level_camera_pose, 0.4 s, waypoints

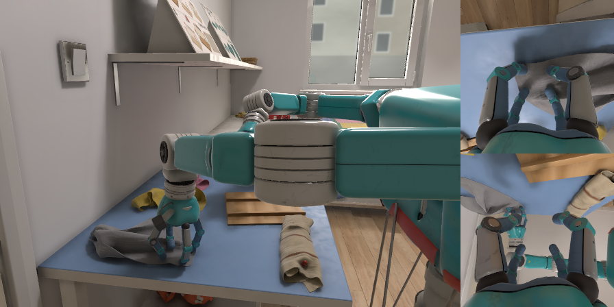R 36 229 775, -21 67 -71, 63 -46 -62, 66, tips 0 -40 123, 40 0 124, 0 40 123, -40 0 123. L -109 356 590, -9 100 2, -86 -6 -51, 44, tips 0 28 123, 29 0 124, 0 -29 124, -28 0 123. Base. Camera 371, 0 24 97, 100 0 0
R509557444479567429563454438066t500500500i500500500m500500500r500500500 L473589398491600502414494449044t500500500i500500500m500500500r500500500 B500500500

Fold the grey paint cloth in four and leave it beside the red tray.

R515555447484558420563443447070t500499500i502500500m500502500r498500500 L477591396500600499418500443052i506500501m500493502
